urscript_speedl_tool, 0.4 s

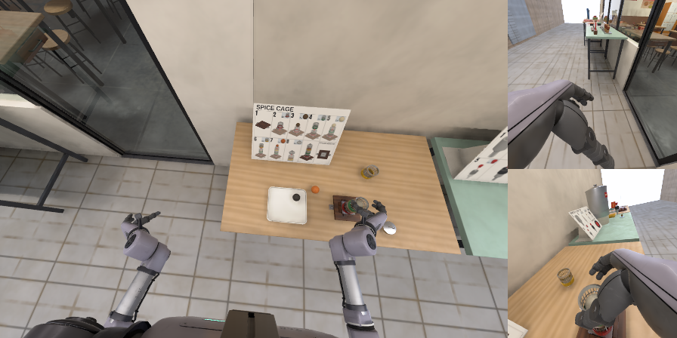R 452 717 127, 7 67 74, 100 0 -9, 71, tips 15 4 124, 24 90 125, 5 90 125, -11 41 66, -27 38 59. L -465 765 83, -1 82 58, 98 -10 15, 96, tips 15 12 123, 26 -105 124, 5 -106 125, -16 -106 122, -40 -102 103. Base. Camera 874, 0 93 36, 100 0 0

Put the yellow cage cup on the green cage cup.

speedl(in_tool([0.075, 0.047, 0.031, 0.34, -0.31, -0.37]), a=5) # right
rq_move(64) # right
set_thumb([0.000, 0.000, 0.000]) # right
set_index([0.000, 0.000, 0.000]) # right
set_middle([0.000, 0.000, 0.000]) # right
set_ring([0.000, 0.000, 0.000]) # right
set_little([0.000, 0.000, 0.000]) # right
speedl(in_tool([0.000, 0.000, 0.000, 0.00, 0.00, 0.00]), a=5) # left
rq_move(0) # left
set_thumb([0.000, 0.000, 0.000]) # left
set_index([0.000, 0.000, 0.000]) # left
set_middle([0.000, 0.000, 0.000]) # left
set_ring([0.000, 0.000, 0.000]) # left
set_little([0.000, 0.000, 0.000]) # left
set_base([0.000, 0.000, 0.000])
